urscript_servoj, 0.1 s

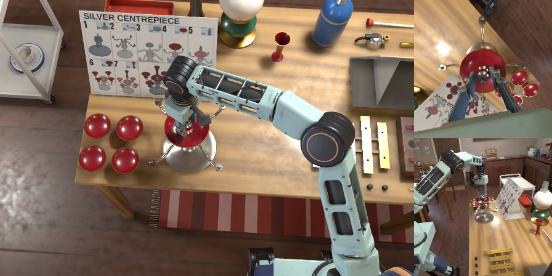R joints -17 50 52 71 -38 77 -173, 456 415 211, -2 -1 -100, -86 52 1, 37. Torso joints 340. Base. Camera -19 340 1381, 35 1 -94, 5 -100 1
servoj([-0.2882, 0.8807, 0.9056, 1.2311, -0.6630, 1.3450, -3.0136])
rq_move(187)
set_torso([0.340])
set_base([0.000, 0.000, 0.0000])

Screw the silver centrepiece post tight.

servoj([-0.2881, 0.8817, 0.9044, 1.2335, -0.6636, 1.3417, -3.0129])
rq_move(198)
